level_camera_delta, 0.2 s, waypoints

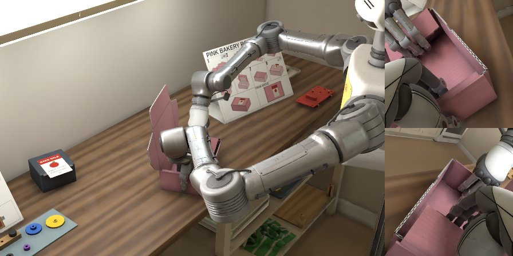R 47 1005 1534, 0 100 1, -23 1 -97, 81, tips 11 1 133, 25 99 135, 6 99 135, -11 99 131. L -6 1034 1347, -3 99 -13, -24 -13 -96, 4, tips 17 -39 133, 25 -59 134, 6 -60 134, -11 -60 130. Base. Camera 1063, 1 52 86, 100 -2 0

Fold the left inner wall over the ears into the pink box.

R503458500500500500498t500502500i500500500m500501500r500500500 L500500500500500500496t495472487i498513495m499505498r500503499 B500500500
